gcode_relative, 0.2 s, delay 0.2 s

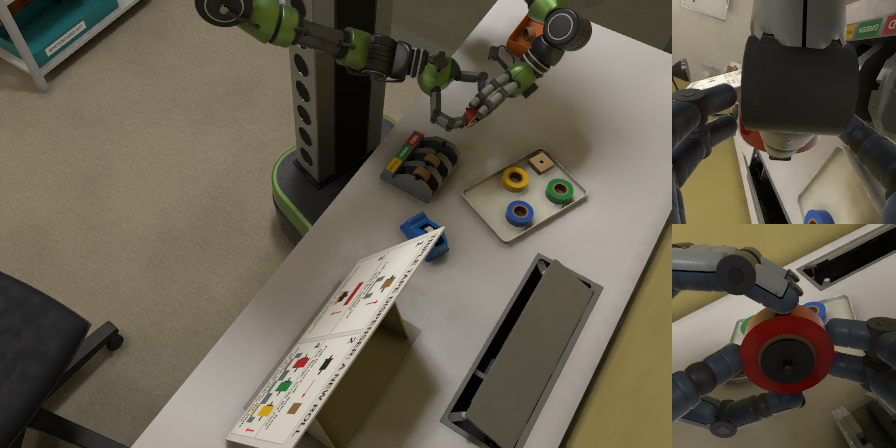R 362 -32 144, 96 5 -27, -1 -97 -23, 45, tips 0 -31 130, 12 31 132, -12 31 132. L 359 -27 144, 1 -97 -24, -27 23 -94, 61, tips 0 40 145, 12 -38 146, -12 -39 147. Base. Camera 888 -790 1127, -42 33 -85, 61 79 0

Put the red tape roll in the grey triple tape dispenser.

T1 G91 G1 X0.0 Y0.0 Z0.0 A0.0 B0.0 C0.0 S30.3
T2 G91 G1 X0.0 Y0.0 Z0.0 A0.0 B0.0 C0.0 S35.2
T2 M100 (thumb) 0.0 -4.2 0.0
T2 M100 (index) 0.0 2.7 0.0
T2 M100 (middle) 0.0 4.2 0.0
